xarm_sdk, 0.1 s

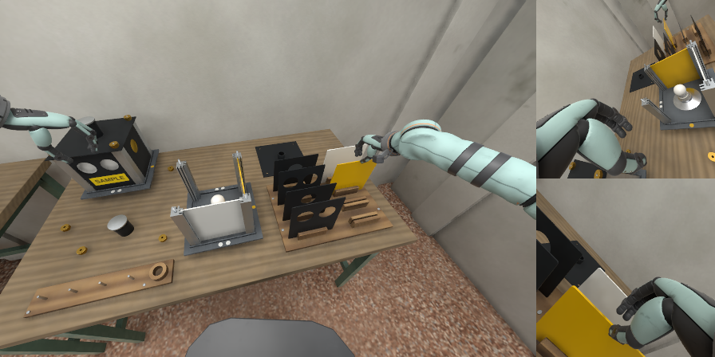R 620 -286 970, 17 5 -98, 95 25 18, 16, tips 13 25 104, 18 53 105, 4 54 105. L 438 426 1123, 0 0 -100, -82 57 0, 34, tips 13 -16 104, 18 -63 106, 3 -62 105. Base. Head 2 42. Camera 128 3 1394, 67 2 -74, 3 -100 0
right.set_servo_cartesian([620.1, -286.4, 970.4, 169.9, -0.1, 104.6])
right.set_gripper_position(169)
right.move_thumb(12.6, 25.0, 104.1)
right.move_index(17.6, 53.1, 105.0)
right.move_middle(3.8, 54.1, 105.0)
left.set_servo_cartesian([438.4, 425.6, 1122.7, 179.8, 0.1, -124.8])
left.set_gripper_position(359)
left.move_thumb(12.8, -15.9, 104.3)
left.move_index(17.6, -63.0, 105.9)
left.move_middle(3.3, -62.2, 105.0)
base.move(0.0, 0.0, 0.0)
head.move(1.9, 41.8)

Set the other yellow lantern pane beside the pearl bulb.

right.set_servo_cartesian([622.3, -288.9, 955.9, 169.9, -0.1, 105.1])
right.move_thumb(12.6, 24.7, 104.1)
right.move_index(17.6, 52.3, 104.9)
right.move_middle(3.9, 54.2, 105.0)
left.set_servo_cartesian([438.5, 425.5, 1122.6, 179.8, 0.1, -124.8])
left.set_gripper_position(361)
left.move_thumb(13.2, -15.6, 104.4)
left.move_index(17.5, -63.1, 105.9)
left.move_middle(3.4, -62.0, 105.0)
head.move(2.0, 41.8)
